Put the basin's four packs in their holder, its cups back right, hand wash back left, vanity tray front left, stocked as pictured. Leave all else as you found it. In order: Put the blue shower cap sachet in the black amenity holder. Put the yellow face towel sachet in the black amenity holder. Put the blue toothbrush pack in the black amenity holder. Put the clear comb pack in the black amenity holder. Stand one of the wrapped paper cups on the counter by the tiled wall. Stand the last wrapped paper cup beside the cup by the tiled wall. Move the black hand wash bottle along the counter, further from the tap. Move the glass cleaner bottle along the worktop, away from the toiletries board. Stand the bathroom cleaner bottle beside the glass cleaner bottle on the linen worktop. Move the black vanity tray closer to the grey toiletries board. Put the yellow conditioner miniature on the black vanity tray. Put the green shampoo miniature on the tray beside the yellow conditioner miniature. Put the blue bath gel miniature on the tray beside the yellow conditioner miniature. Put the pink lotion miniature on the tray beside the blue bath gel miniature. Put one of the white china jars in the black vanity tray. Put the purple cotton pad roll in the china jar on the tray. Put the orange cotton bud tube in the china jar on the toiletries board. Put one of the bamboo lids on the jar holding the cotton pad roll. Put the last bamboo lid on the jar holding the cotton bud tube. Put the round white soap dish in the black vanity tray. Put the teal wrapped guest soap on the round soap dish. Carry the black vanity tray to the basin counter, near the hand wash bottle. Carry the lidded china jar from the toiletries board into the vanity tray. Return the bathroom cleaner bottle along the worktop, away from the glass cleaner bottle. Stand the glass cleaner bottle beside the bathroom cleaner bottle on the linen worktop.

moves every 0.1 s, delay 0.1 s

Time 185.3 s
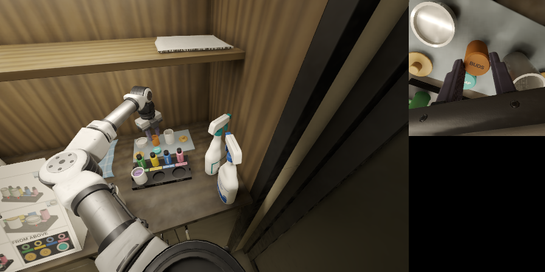C543 R434625384500600500560500580034e423573295

R508451502
R526466507
R542486513
R541501513
R529505509
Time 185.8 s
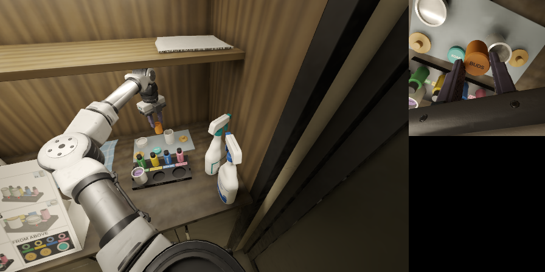C543 R447611388500600500560500580034e430565301

R514505504
R505502501
hold
hold
hold
R499502500
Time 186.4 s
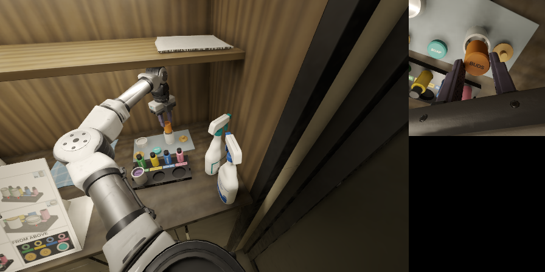C543 R451612389500600500560500580034e431566303

R499504500
R500505500
R500505500
R500506500
R500506500
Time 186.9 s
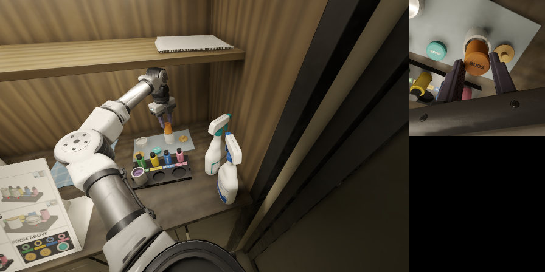C543 R451615389500600500560500580034e431567303

R500505501
R500505501
R500505500
R500506500
R500506500
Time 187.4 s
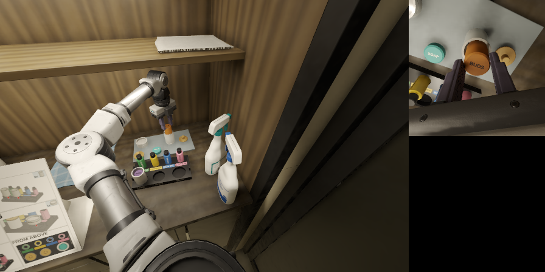C543 R451618390500600500560500580034e430569303

R500506500
R500505500
R500505500
R500506500
R500506500
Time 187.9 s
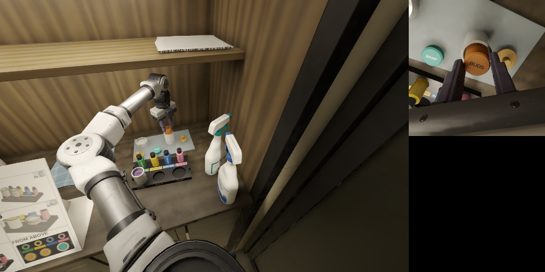C543 R451621390500600500560500580034e430570303

R500506500
R500505500
R500505500
R500505500
R500506500
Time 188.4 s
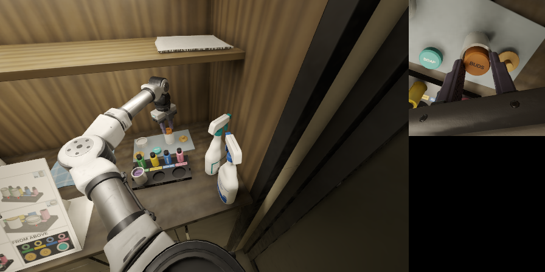C543 R451624390500600500560500580034e430572303

R500505500
R500503500
hold
hold
R500500500500501500508
hold
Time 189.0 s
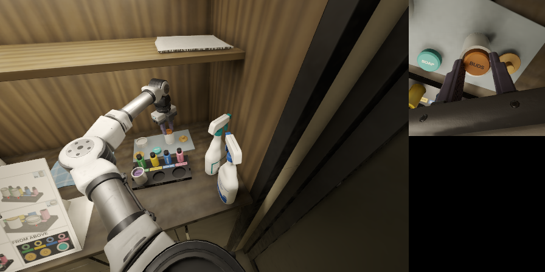C543 R451625390500600500561500580034e430572303

R500500500500500500500
hold
hold
hold
R499499498
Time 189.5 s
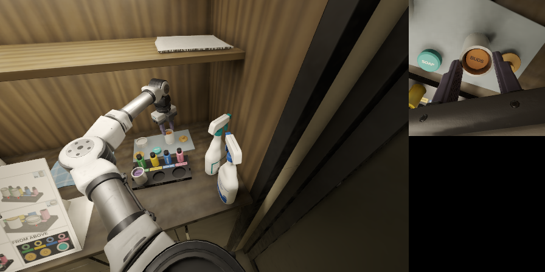C543 R451625390500600500560500580042e430572303

R490495492e492502491
R479490484
R468488475
R461489469
R457495466
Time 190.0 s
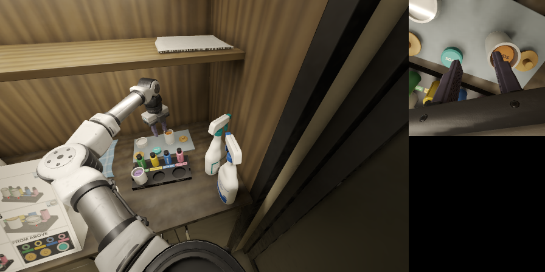C543 R437620378500600500560500580042e421571292

R457503466500500500490
R460516469
R465527473
R474528480
R483522486
